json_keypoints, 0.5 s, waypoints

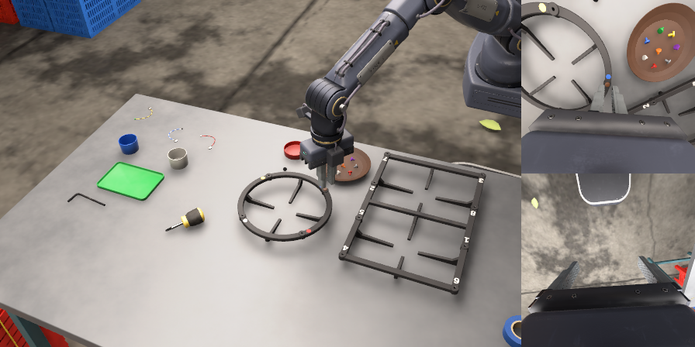R 446 6 320, 0 0 -100, 0 100 0, 110. L 336 704 63, 0 0 -100, -56 -83 0, 13. Camera -29 1546 910, 40 -63 -67, -87 -49 -7
{"right": {"points": [445.7, 6.2, 439.9, 445.5, -59.0, 320.0, 445.5, 71.0, 319.8]}, "left": {"points": [336.0, 704.6, 183.4, 326.5, 690.8, 63.5, 345.0, 718.0, 63.4]}}

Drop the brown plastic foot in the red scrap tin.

{"right": {"points": [445.5, 6.0, 439.9, 445.4, -59.1, 320.0, 445.4, 70.9, 319.9]}, "left": {"points": [338.3, 703.3, 164.7, 328.9, 689.6, 44.7, 347.3, 716.8, 44.7]}}
